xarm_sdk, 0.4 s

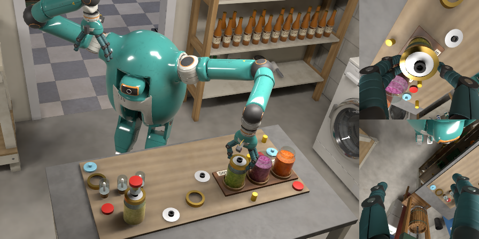R 280 -116 398, 0 0 -100, 0 100 0, 126, tips 0 -75 146, 12 74 147, -12 74 147. L 361 567 152, 0 0 -100, -22 -98 0, 65, tips 0 42 145, 12 -40 146, -12 -39 146. Base. Camera 1560 621 1259, -75 -20 -63, -34 94 10
right.set_servo_cartesian([280.3, -116.0, 398.0, 179.8, 0.1, 180.0])
right.set_gripper_position(850)
right.move_thumb(0.0, -74.9, 145.6)
right.move_index(11.5, 73.6, 146.7)
right.move_middle(-11.5, 73.6, 146.7)
left.set_servo_cartesian([361.1, 567.1, 151.8, 180.0, -0.3, -12.7])
left.set_gripper_position(436)
left.move_thumb(0.0, 42.2, 145.2)
left.move_index(11.5, -40.3, 146.4)
left.move_middle(-11.5, -38.6, 146.2)
base.move(0.0, 0.0, 0.0)

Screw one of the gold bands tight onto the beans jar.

right.set_servo_cartesian([281.8, -114.6, 398.2, 179.9, 0.1, 180.0])
left.set_servo_cartesian([363.4, 567.6, 141.6, 179.7, 0.2, -26.9])
left.set_gripper_position(337)
left.move_thumb(0.0, 8.3, 136.6)
left.move_index(11.5, -11.5, 140.6)
left.move_middle(-11.5, -11.9, 140.5)
